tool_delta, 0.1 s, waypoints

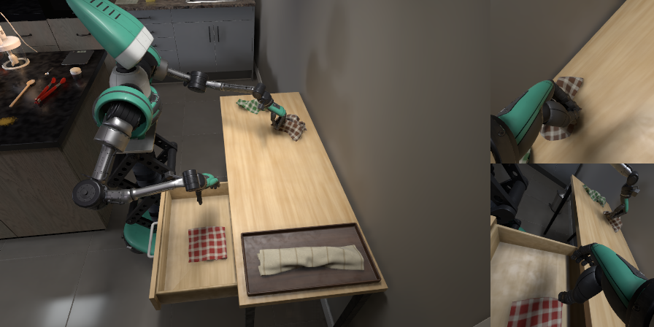R -166 943 778, 0 100 0, 31 0 95, 76, tips 15 1 124, 21 92 125, 4 93 126, -13 92 122, -28 94 107. L 170 949 1237, 0 100 -1, -99 0 12, 0, tips 15 -39 125, 21 -49 125, 5 -49 126, -13 -47 121, -28 -49 110. Base. Camera 1863, 0 70 71, 100 0 0

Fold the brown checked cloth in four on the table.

R500499500500500500501t500500500i500500500m500501500r500499500l500500500 L500501494500500500500t504472488i498515493m500509495r500500500l500500500 B500500500
